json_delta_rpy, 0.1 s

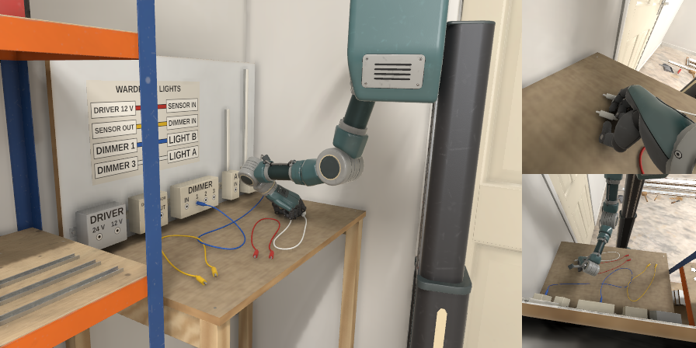R 332 -447 -4, 3 -47 -88, -100 -5 -1, 11, tips 17 28 106, 18 65 107, 7 43 74, -10 40 66, -21 39 59. Base. Camera 19 924 442, 28 -94 -21, -96 -29 2

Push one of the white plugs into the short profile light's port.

{"arm": {"grip": 0.10, "thumb": {"thumb_x": 0.1, "thumb_y": 2.1, "thumb_z": -0.1}, "index": {"index_x": 0.5, "index_y": -2.6, "index_z": 0.5}}}
